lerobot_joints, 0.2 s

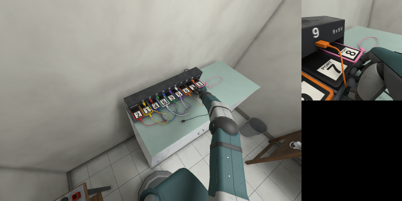R joints -43 79 47 1 47, 640 586 16, -3 58 -81, 99 12 5, 1, tips 15 36 105, 19 59 109, 6 44 66. Torso joints 863. Base. Head 60 55. Camera -22 235 784, 29 50 -82, 87 -50 0
{"j1.pos": -42.9, "j2.pos": 79.3, "j3.pos": 47.3, "j4.pos": 1.5, "j5.pos": 47.3, "grip.pos": 1, "thumb_x.pos": 15.4, "thumb_y.pos": 36.2, "thumb_z.pos": 105.5, "index_x.pos": 19.1, "index_y.pos": 59.0, "index_z.pos": 108.6, "middle_x.pos": 6.5, "middle_y.pos": 44.4, "middle_z.pos": 65.6, "t1.pos": 863.2, "forward.pos": 0.0, "left.pos": 0.0, "turn_left.pos": 0.0, "pan.pos": 59.9, "tilt.pos": 55.0}

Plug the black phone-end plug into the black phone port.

{"j1.pos": -43.0, "j2.pos": 79.3, "j3.pos": 47.4, "j4.pos": 1.4, "j5.pos": 47.1, "grip.pos": 10, "thumb_x.pos": 18.4, "thumb_y.pos": 28.2, "thumb_z.pos": 107.5, "index_x.pos": 18.1, "index_y.pos": 65.0, "index_z.pos": 107.6, "middle_x.pos": 6.5, "middle_y.pos": 43.4, "middle_z.pos": 73.6, "t1.pos": 863.2, "forward.pos": -0.1, "left.pos": 0.0, "turn_left.pos": 0.0, "pan.pos": 59.9, "tilt.pos": 55.0}
